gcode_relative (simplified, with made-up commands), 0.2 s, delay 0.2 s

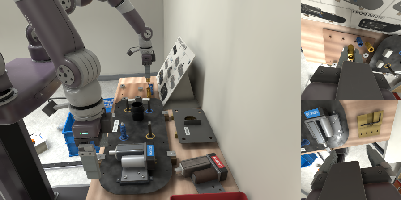R 376 -332 147, 0 -1 -100, 1 -100 1, 94. L 494 348 80, 1 0 -100, 1 -100 0, 21. Base. Camera 511 -697 497, -1 88 -48, 100 -2 -5

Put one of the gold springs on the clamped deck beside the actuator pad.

T2 G91 G1 X0.6 Y-44.3 Z16.2 A0.0 B0.0 C0.0 S0.3
